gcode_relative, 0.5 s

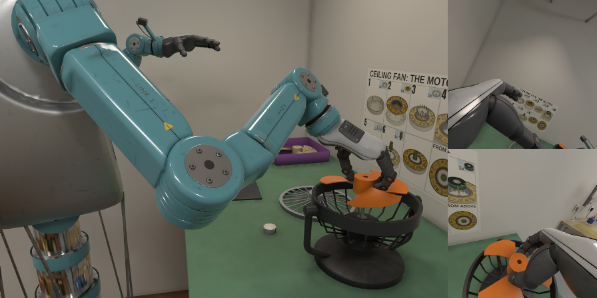R 509 -443 184, 41 10 -91, 24 -97 0, 36, tips 15 20 124, 24 71 125, 7 72 125. L 460 97 431, 10 -96 -26, -98 -5 -19, 96, tips 15 12 123, 21 -106 124, 4 -106 125. Base. Camera -36 -783 431, 52 80 -30, 83 -55 -2

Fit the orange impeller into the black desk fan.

T1 G91 G1 X-0.7 Y-1.1 Z-7.7 A0.0 B0.0 C0.0 S21.3
T1 M100 (thumb) -0.9 -1.2 0.0
